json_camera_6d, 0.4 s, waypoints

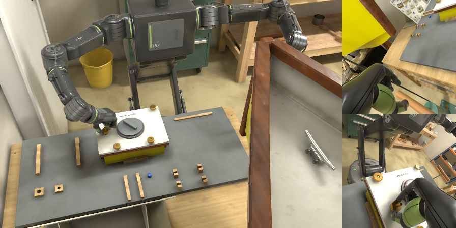R -256 62 1305, -1 71 70, 67 -52 53, 10, tips 15 29 124, 15 63 125, 6 44 71, -10 40 63, -21 39 57. L 435 -81 1377, -1 72 70, 38 -64 67, 22, tips 15 -21 124, 15 -73 125, 7 -43 74, -10 -40 66, -21 -39 60. Base. Camera 1095, 1 -71 -70
{"right": {"position": [-0.256, 0.062, 1.305], "rotation": [-0.743, -0.473, 0.474, 0.669, -0.517, 0.533], "gripper": 0.010, "thumb": [0.015, 0.029, 0.124], "index": [0.015, 0.063, 0.125], "middle": [0.006, 0.044, 0.071], "ring": [-0.010, 0.040, 0.063], "little": [-0.021, 0.039, 0.057]}, "left": {"position": [0.435, -0.081, 1.377], "rotation": [-0.926, -0.271, 0.264, 0.378, -0.641, 0.668], "gripper": 0.022, "thumb": [0.015, -0.021, 0.124], "index": [0.015, -0.073, 0.125], "middle": [0.007, -0.043, 0.074], "ring": [-0.010, -0.040, 0.066], "little": [-0.021, -0.039, 0.060]}, "base": [0.000, 0.000, 0.000]}

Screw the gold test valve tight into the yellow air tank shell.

{"right": {"position": [-0.256, 0.061, 1.305], "rotation": [-0.201, -0.685, 0.701, 0.980, -0.131, 0.152], "gripper": 0.000, "thumb": [0.017, 0.049, 0.117], "index": [0.019, 0.044, 0.118], "middle": [0.007, 0.044, 0.067], "ring": [-0.010, 0.040, 0.059], "little": [-0.021, 0.040, 0.054]}, "left": {"position": [0.435, -0.081, 1.377], "rotation": [-0.926, -0.272, 0.264, 0.378, -0.640, 0.669], "gripper": 0.022, "thumb": [0.015, -0.020, 0.124], "index": [0.015, -0.073, 0.125], "middle": [0.007, -0.043, 0.074], "ring": [-0.010, -0.041, 0.065], "little": [-0.021, -0.039, 0.060]}, "base": [0.000, 0.000, 0.000]}
